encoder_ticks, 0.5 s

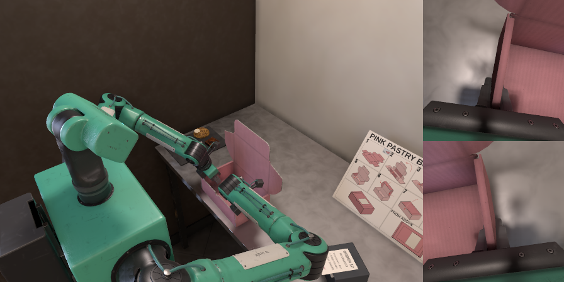R joints 70 8 -98 93 46 -81 93, 556 79 21, 39 -1 -92, -3 -100 0, 9. L joints 76 61 -106 113 47 -56 67, 562 319 22, 41 0 -91, -1 -100 0, 10. Torso joints 658. Base. Camera -17 -638 1083, 41 68 -61, 83 -55 -7
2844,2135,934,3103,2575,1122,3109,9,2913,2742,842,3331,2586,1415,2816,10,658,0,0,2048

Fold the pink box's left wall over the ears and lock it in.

2842,2134,922,3107,2547,1126,3119,0,2895,2726,834,3316,2549,1411,2840,36,656,0,0,2048
